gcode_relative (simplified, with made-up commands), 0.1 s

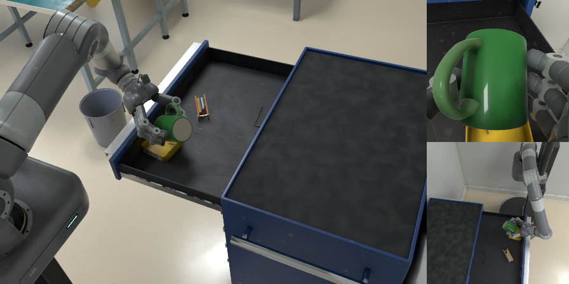R 120 541 106, 84 -27 -47, -29 -96 3, 70, tips 0 -51 176, 30 40 178, 0 42 178, -30 37 178. Camera 726 -226 1062, -35 58 -73, 90 43 -9

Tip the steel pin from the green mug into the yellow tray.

G91 G1 X9.9 Y3.6 Z13.2 A5.6 B-1.0 C-2.1 S55.6
